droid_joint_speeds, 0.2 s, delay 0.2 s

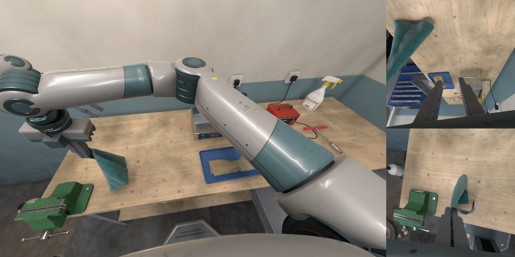R joints 94 -21 -83 86 85 -86 107, 416 331 1188, 10 20 -97, 2 -98 -20, 2. L joints 101 58 -106 76 -37 82 -79, 624 347 1206, -13 -70 -70, 99 -5 -13, 37. Torso joints 858. Base. Head -8 48. Camera 134 -6 1581, 66 -10 -75, -14 -99 0

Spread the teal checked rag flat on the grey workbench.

[0.06, 0.13, 0.06, 0.07, 0.14, -0.11, -0.42, 0.96, 0.09, -0.09, -0.06, -0.32, 0.07, 0.22, -0.11, 0.71, 0.001, 0.000, 0.000, 0.00, 0.00, 0.00]
